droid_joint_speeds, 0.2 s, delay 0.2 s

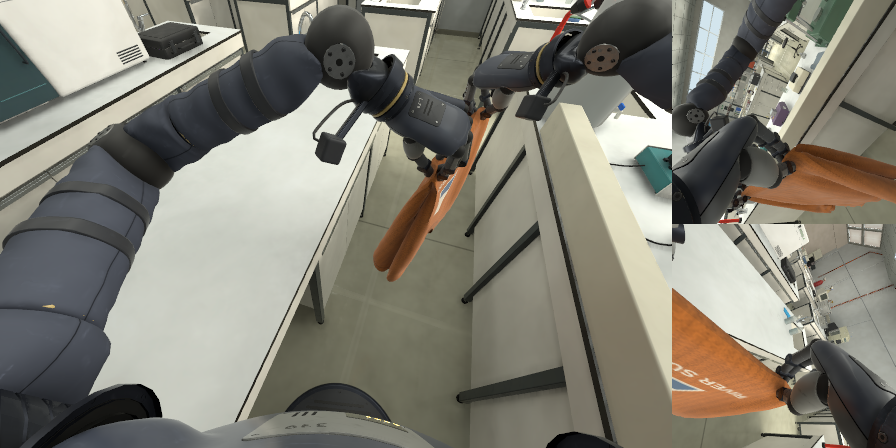R joints 106 56 -92 102 78 -53 -2, 627 -229 407, 41 -18 -90, 66 73 15, 0, tips 10 38 123, 25 51 124, 10 56 128, -13 47 122, -27 49 109. L joints 85 18 -65 104 93 -61 -34, 446 -120 407, 33 -30 -89, 37 91 -17, 1, tips 17 -39 124, 20 -56 127, 6 -53 127, -13 -47 122, -28 -49 109. Torso joints 864. Base. Head 5 52. Camera 124 7 668, 61 5 -79, 9 -100 0

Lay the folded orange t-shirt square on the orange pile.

[0.00, 0.00, 0.00, 0.00, 0.00, 0.00, 0.00, 1.00, 0.000, 0.000, 0.000, 0.000, 0.000, 0.000, 0.000, 0.000, 0.000, 0.000, 0.000, 0.000, 0.000, 0.000, 0.000, 0.00, 0.00, 0.00, 0.00, 0.00, 0.00, 0.00, 1.00, 0.000, 0.000, 0.000, 0.000, 0.000, 0.000, 0.000, 0.000, 0.000, 0.000, 0.000, 0.000, 0.000, 0.000, 0.000, 0.000, -0.044, 0.000, 0.00, 0.00, 0.00]
